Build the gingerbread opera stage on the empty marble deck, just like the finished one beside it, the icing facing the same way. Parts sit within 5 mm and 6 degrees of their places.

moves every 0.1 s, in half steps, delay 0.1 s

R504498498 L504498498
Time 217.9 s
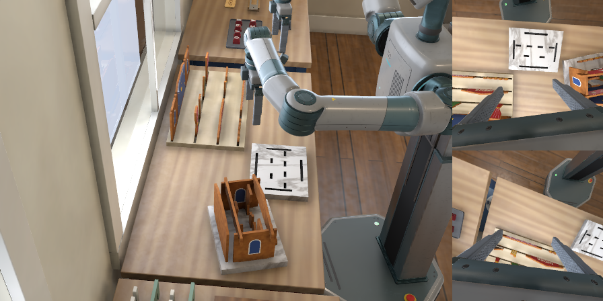C540 R557765721500600500513500401128e622675771 L529771619500600500513500401128e555711538

B501495501
B504485504
B507474507
B508471508
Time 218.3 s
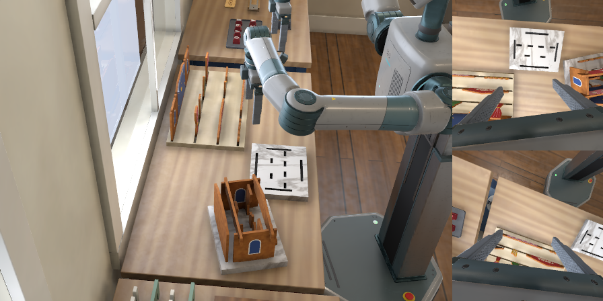C540 R556765722500600500513500401128e621675773 L529771619500600500513500401128e554711540

B505479505
L502498499
hold
hold
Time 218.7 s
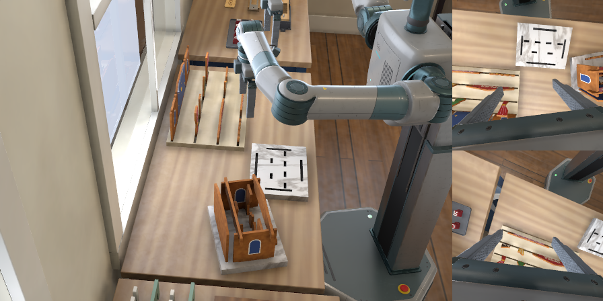C540 R550766731501600499515499401128e615675781 L524772628501600499514499401128e552711547

hold
hold
hold
R500500504
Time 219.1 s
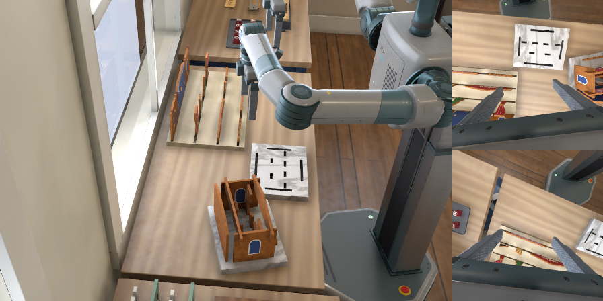C540 R551765728500600500515500401128e616675780 L525771626500600500515500401128e553711546

hold
hold
hold
hold
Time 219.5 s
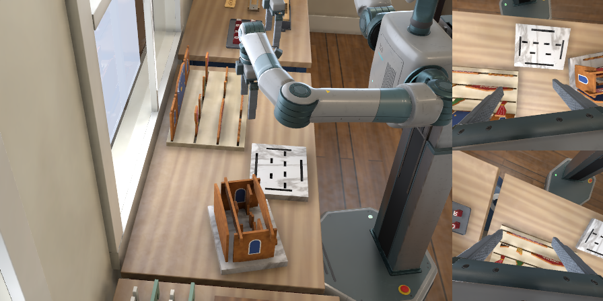C540 R551765729500600500515500401128e616675780 L525771626500600500515500401128e553711546

hold
hold
hold
R504496498500502500500
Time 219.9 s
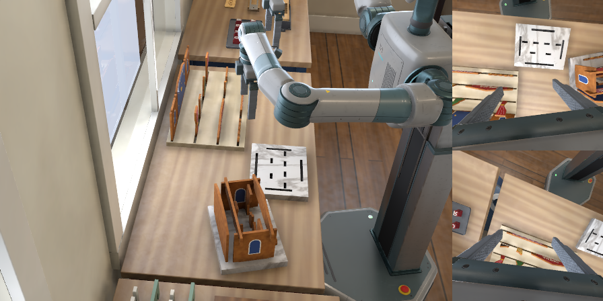C540 R551765729500600500515500401128e616675780 L525771626500600500515500401128e553711546

R503496501500504500500
R500498504499508503500
R498498510499510503500
R498498513497514504500e508520511
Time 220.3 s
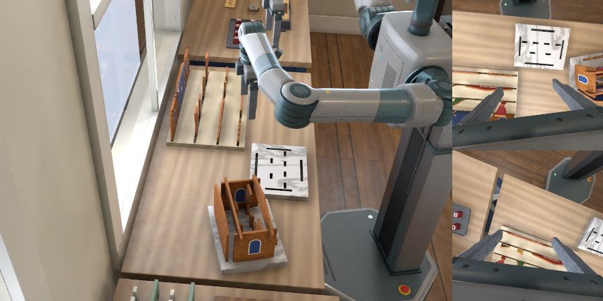C540 R551765729500600500513500401128e616675780 L525771626500600500515500401128e553711546

R497498515497518504500e512524514
R495498516496522505500e514530518
R494500519496526505500e514532518
R492500520494530505500e516534519
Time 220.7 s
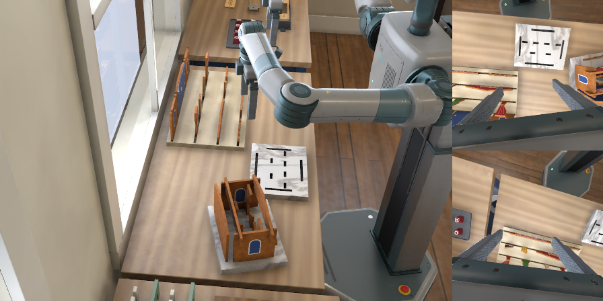C540 R550765732498600498504498400128e618679783 L525771626500600500515500401128e553711546

R491502523493532504500e517540520
R490504523491534505500e517546520
R488506524491536505500e516550521
R486510521491538505500e514556522
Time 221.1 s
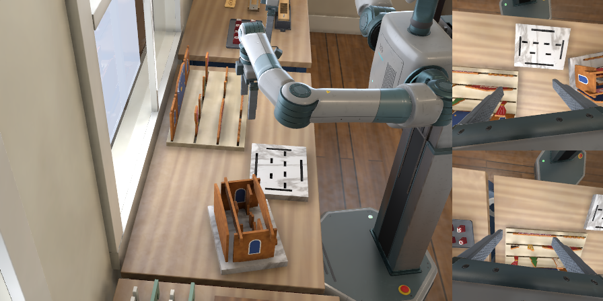C540 R548766736494600494484493402128e622685786 L525771626500600500515500401128e553711546

R485510519488540504500e508562520
R481514516488542502500e504568521
R481514515488544502500e503568519
R476518510488544502500e495572516
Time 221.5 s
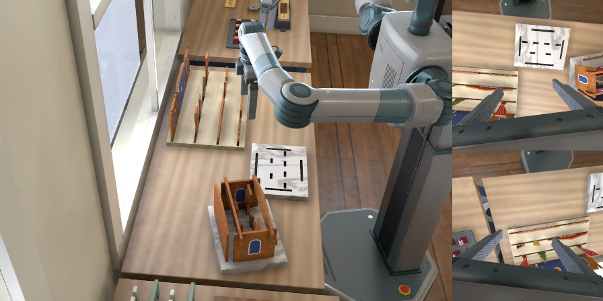C540 R545768739490599489463486408128e625694789 L525771626500600500515500401128e553711546

R474518507487544500500e490578514
R470520500486544498500e481580512
R468520494486544498500e475582508
R462520488486542498500e469580505
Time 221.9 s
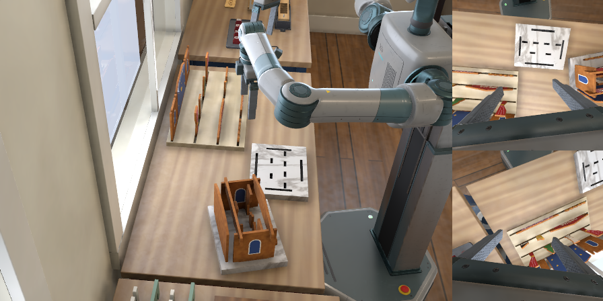C540 R540771740487598484441479422128e624705792 L525771626500600500515500401128e553711546

R459518483486542498500e461580502
R456518476485540497500
R451514471487540496500
R448512466487538493500e439564487 Le502502504
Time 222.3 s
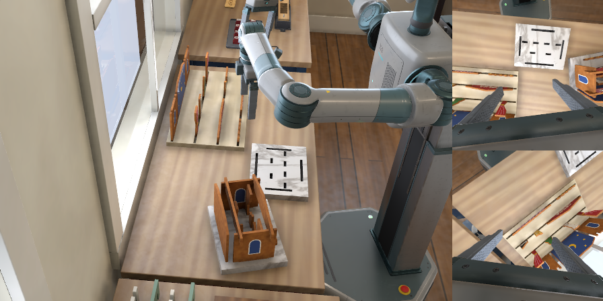C540 R533775738485596479424475440128e620717792 L525771626500600500515500401128e553711546

R447508462489536492500e431558484
R448506462491534491500e432546481
R452504460493530490500e427536477
R459502465496526488500e434526478
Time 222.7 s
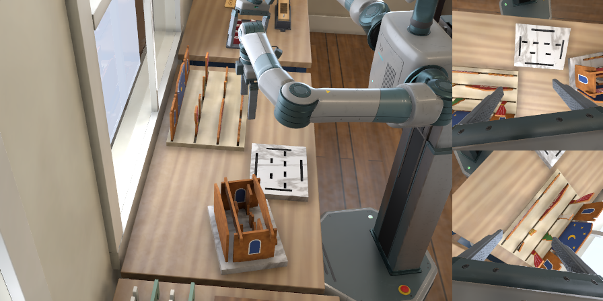C540 R526777733484596476414475456128e610726790 L525771626500600500515500401128e553711546

R464500469498524488500e432520474
R467498472500522487500e434512473
R468494474500520487500e433500472
R469490475502518486500e439492473
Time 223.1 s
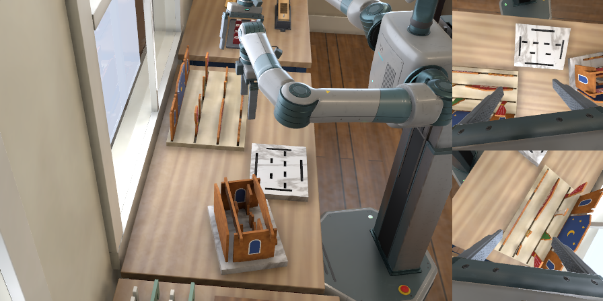C540 R518777728489596476406482471128e599730786 L525771626500600500515500401128e553711546

R470486477504518487500e438484472
R472482481507518487500e440480471
R473478483508518489500e441476470
R474474484511518490500e447474471
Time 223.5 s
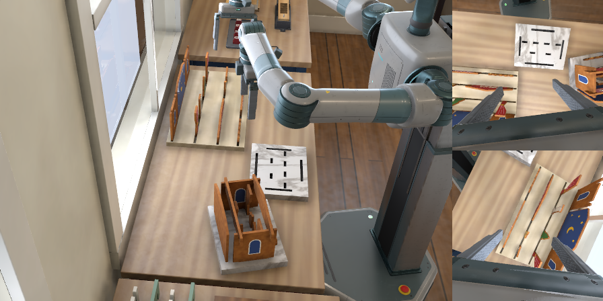C540 R514776725493597478403489479128e590728782 L525771626500600500515500401128e553711546

R476472488511516492500e449472472
R477470491511516492500e453468470 Le499502503
R478468493511516494500e458466472
R479466495511516494500e461464473
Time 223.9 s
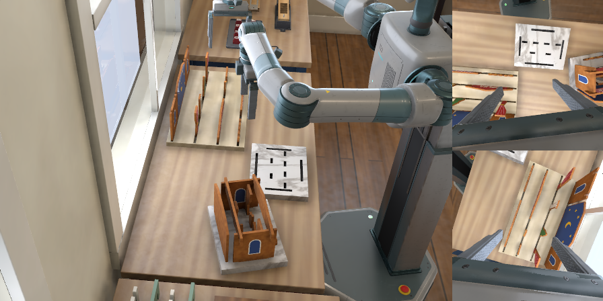C540 R509772723497599484401495488128e582723778 L525771626500600500515500401128e553711546

R482464496512516496500e466464475
R484464499512514496500e469462475
R487466500512514498500e472466476
R488466502511512499500e475468479
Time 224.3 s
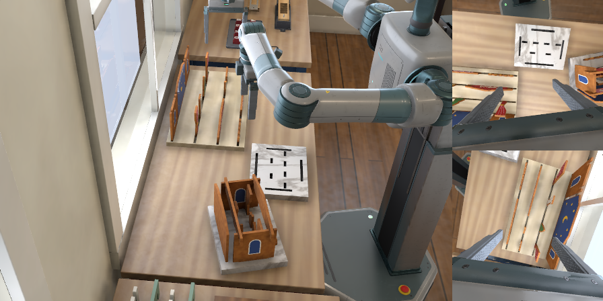C540 R506767723499600490400499497128e577717774 L525771626500600500515500401128e553711546

R489470501511512499500e478470480
R492472502508510498500e482472482
R494474501508510498500e485472483
R495478503506508499500
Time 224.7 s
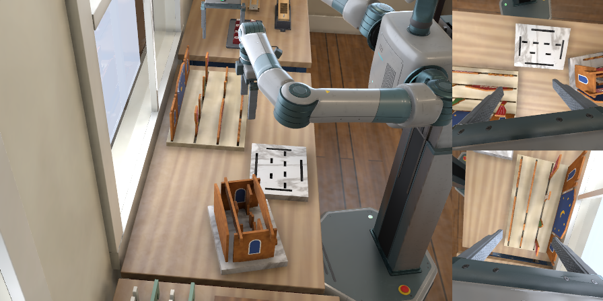C540 R503762723500600496400500503128e574712771 L525771626500600500515500401128e553711546

R496482502507506501500
R498486501
R500490500503502501500
hold
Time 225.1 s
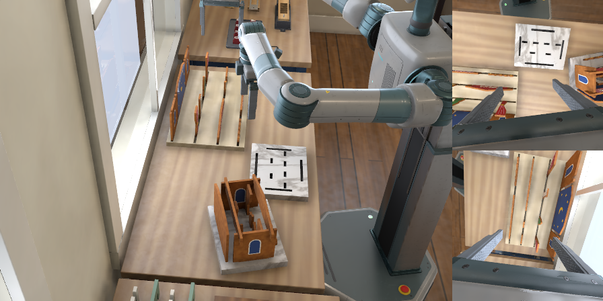C540 R502759724500600500400500507128e572709770 L525771626500600500515500401128e553711546

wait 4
R504496495
R504494495
hold
hold
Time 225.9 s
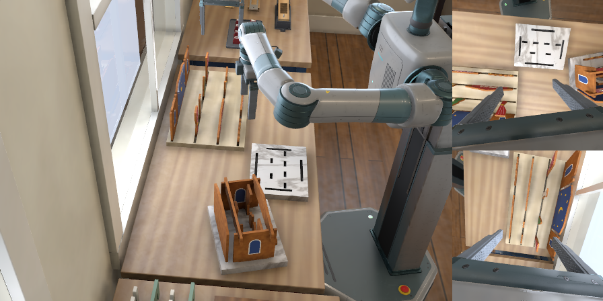C540 R502759724500600500400500508128e572709770 L525771626500600500515500401128e553711546

hold
R504496498500500500460 L507498487500498500500
R504496498500500500460 L515498472500494500500
R504496498500500500460 L528498445500488500500
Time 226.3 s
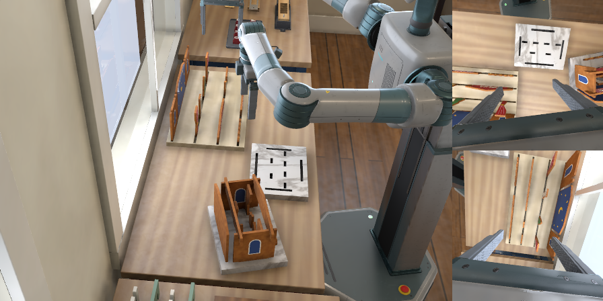C540 R502759724500600500400500508108e572708770 L525771626500600500515500401128e553711546

R503496496500500500460 L542498420500482500500
R503498496500500500476 L555498390500476500500
L567498368500470500500
R504498498 L573498354500468500500
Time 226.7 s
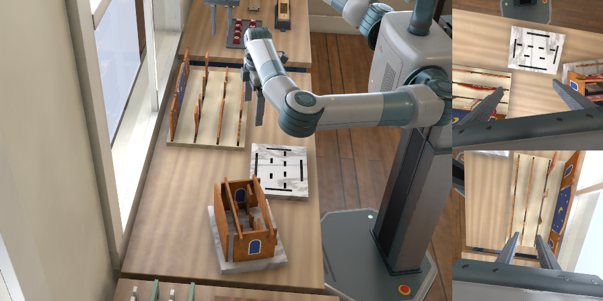C540 R502759723500600499400500508044e572708770 L530771615500600500523500403128e556711534

L576498348500466500500
L578498347499466498500e586500358
L578498347499464498500
L578498347499464498500
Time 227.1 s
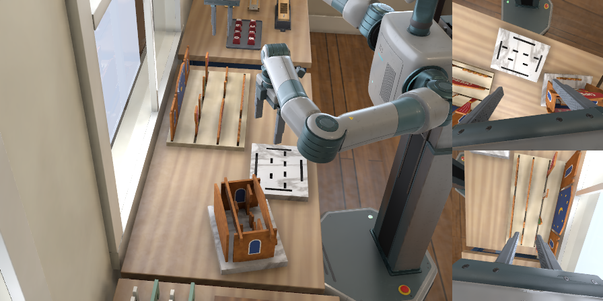C540 R502759723500600499400500508044e572708770 L540771594499600500538500408128e567712511

L577498345499466498500
L577498345499466498500
R501500497 L577500345499466498500e642508383
R491510496 L578500347499464498500
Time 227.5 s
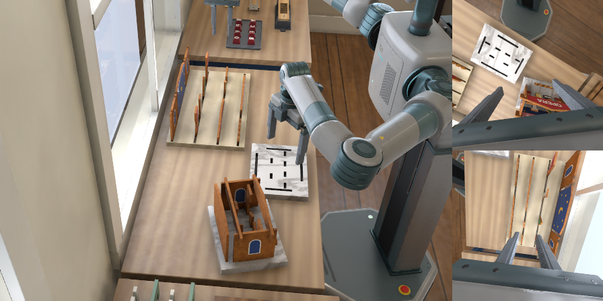C540 R502759723500600499400500508044e572708770 L553771567499600500557501418128e586713489

R476524497 L576498348499464498500
R447554494 L576498348499466498500
R426586491 L576500348499466498500
R418620491e444536453 L576500348500466500500
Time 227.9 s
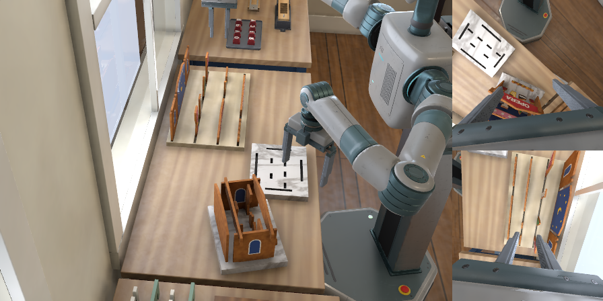C540 R499762723500600499400500508044e570710768 L565771542500600500572500431128e612715472

R427642493503500501500 L573500351500466500500
R451642496 L569498365500470500500
R475628500 L561498383497474499500
R491598500 L547498412497480499500
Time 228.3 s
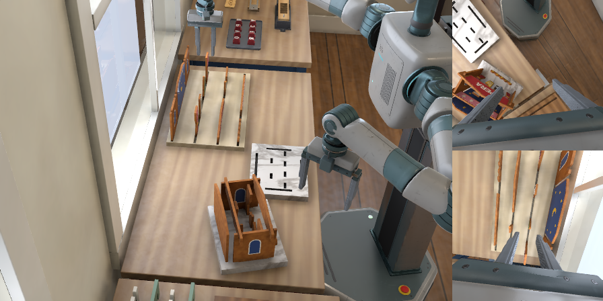C540 R488780722501600500400501508044e562716761 L575771521499600501583501444128e640718462

R498568501 L532498440497486499500
R501536502 L517498468
R500516500
hold
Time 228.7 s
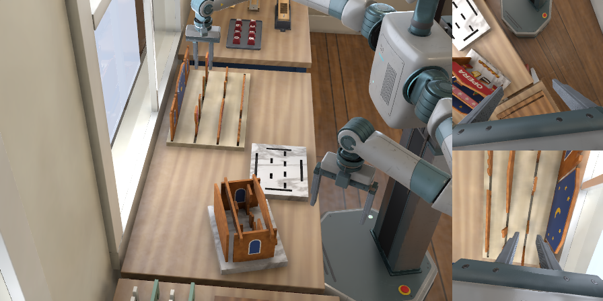C540 R485795722501600501400501508044e561722760 L583771507500600500589501454128e654720461

hold
R503498501
hold
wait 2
R502498504 L503498501
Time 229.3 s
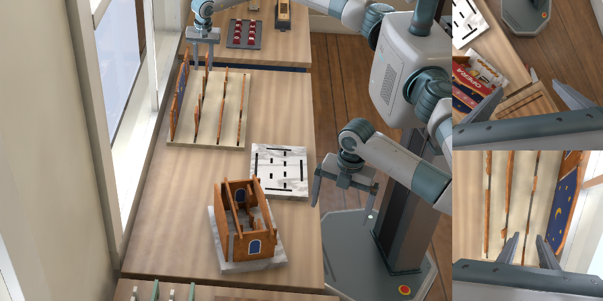C540 R485797721500600500400500508044e561722760 L583771505500600500589500454128e654720461

L503496501
hold
hold
L503498501
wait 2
